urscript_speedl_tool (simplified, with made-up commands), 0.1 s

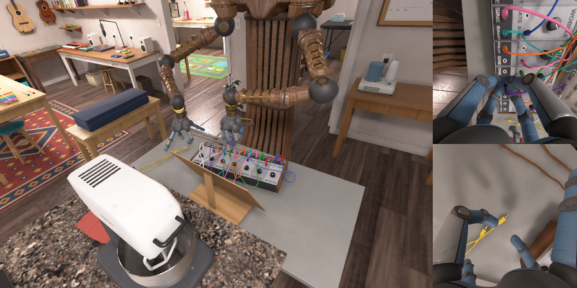R -270 820 1171, 0 100 1, 64 1 -77, 44, tips 0 -32 163, 146 0 158, 0 32 163, -144 0 160. L 30 754 1033, 0 100 0, 30 0 -95, 5, tips 0 12 178, 10 0 178, 0 -12 178, -14 0 179. Base. Camera 879, -5 59 80, 100 9 0

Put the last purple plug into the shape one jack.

right: speedl(in_tool([-0.005, -0.003, 0.010, 0.00, 0.00, 0.00]), a=5)
right: rq_move(197)
right: set_thumb([0.000, 0.000, 0.000])
right: set_index([0.000, 0.000, 0.000])
right: set_middle([0.000, 0.000, 0.000])
right: set_ring([0.000, 0.000, 0.000])
left: speedl(in_tool([0.000, 0.000, 0.000, 0.00, 0.00, 0.00]), a=5)
left: rq_move(255)
left: set_thumb([0.000, 0.000, 0.000])
left: set_index([0.000, 0.000, 0.000])
left: set_middle([0.000, 0.000, 0.000])
left: set_ring([0.000, 0.000, 0.000])
set_base([0.000, 0.000, 0.00])
